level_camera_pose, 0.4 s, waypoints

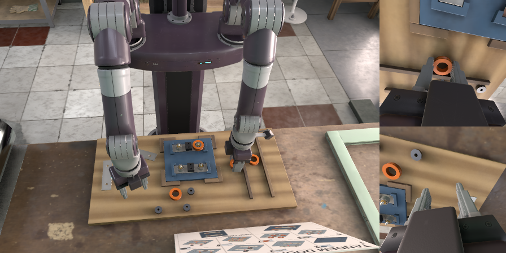R -140 812 402, 1 100 0, -88 0 -47, 52. L 179 865 526, 0 100 0, -10 0 100, 36. Base. Camera 899, 2 79 62, 100 -3 0
R465703350501600500412500453052 L545716381500600500490500600036 B500500500

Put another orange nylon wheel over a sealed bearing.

R465703351 L544708381500600502490498600001
